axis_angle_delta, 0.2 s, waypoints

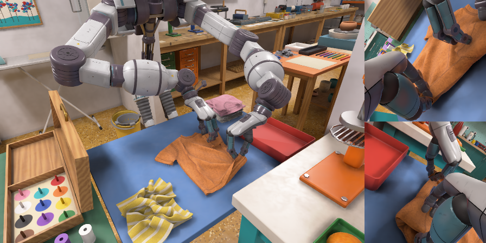R 681 -106 35, 12 4 -99, 99 -10 11, 45, tips 21 25 153, 30 90 155, 6 90 155. L 869 -105 40, 24 -13 -96, 37 93 -4, 0, tips 22 -53 151, 31 -67 153, 6 -66 153. Base. Camera 1302 -621 585, -73 46 -51, 55 83 -5

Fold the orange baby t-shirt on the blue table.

right position: 0.0 0.0 -0.6; rotation: -0.60 -0.80 0.01 0.1; gripper: 4.5; thumb: 0.0 0.0 0.0; index: 0.0 0.1 0.0; middle: 0.0 0.0 0.0
left position: 0.0 0.0 0.0; thumb: 0.3 -2.7 -1.3; index: -0.2 1.9 -0.9; middle: 0.1 0.8 -0.5
base: 0.0 0.0 0.0
